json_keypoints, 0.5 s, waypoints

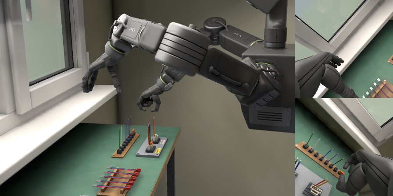R 515 -91 126, 9 -2 -100, 99 11 9, 8, tips 14 25 90, 15 54 91, 5 37 62, -8 34 55, -19 34 48. L 508 254 294, 0 0 -100, -100 0 0, 81, tips 13 10 103, 18 -89 104, 3 -90 105, -11 -90 102, -24 -88 86. Base. Camera -51 1232 546, 38 -89 -24, -92 -39 -3
{"right": {"points": [503.9, -89.2, 245.2, 500.7, -92.9, 124.5, 528.3, -89.9, 126.9], "thumb": [14.2, 24.8, 90.1], "index": [15.2, 54.0, 91.1], "middle": [5.0, 36.7, 62.0], "ring": [-8.4, 33.7, 54.9], "little": [-18.5, 33.6, 48.0]}, "left": {"points": [508.4, 254.0, 413.7, 457.9, 253.7, 293.8, 558.5, 253.7, 293.6], "thumb": [12.6, 10.3, 103.3], "index": [17.7, -89.0, 104.3], "middle": [3.3, -89.5, 105.2], "ring": [-10.5, -90.1, 102.1], "little": [-23.7, -87.9, 85.7]}, "base": [0.0, 0.0, 0.000]}

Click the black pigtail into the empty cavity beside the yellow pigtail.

{"right": {"points": [574.0, -89.5, 235.5, 576.1, -90.4, 114.7, 596.4, -71.8, 118.1], "thumb": [14.3, 24.8, 90.1], "index": [15.2, 53.9, 91.0], "middle": [5.1, 36.5, 62.4], "ring": [-8.4, 33.8, 55.1], "little": [-18.0, 33.1, 49.4]}, "left": {"points": [509.6, 253.1, 413.4, 458.6, 253.4, 293.7, 559.2, 253.5, 293.0]}, "base": [0.2, -0.2, 0.000]}
